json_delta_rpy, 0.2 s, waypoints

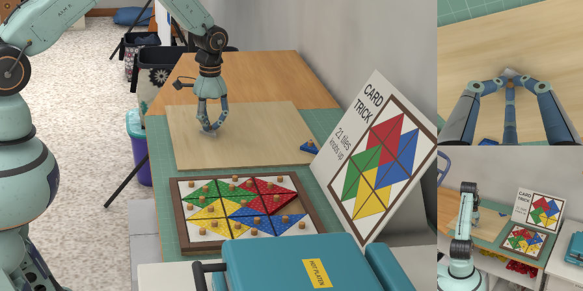R 504 207 34, 0 0 -100, 66 75 0, 12, tips 0 -14 147, 12 7 147, -12 7 147. Base. Camera 249 -1655 842, 14 90 -42, 99 -14 2

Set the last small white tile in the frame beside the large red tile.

{"arm": {"position": {"x": -0.2, "y": 0.0, "z": 0.2}, "grip": 0.00, "thumb": {"thumb_x": 0.0, "thumb_y": 13.4, "thumb_z": -7.1}, "index": {"index_x": -17.6, "index_y": -10.4, "index_z": -11.2}, "middle": {"middle_x": 16.9, "middle_y": -9.8, "middle_z": -10.5}}}
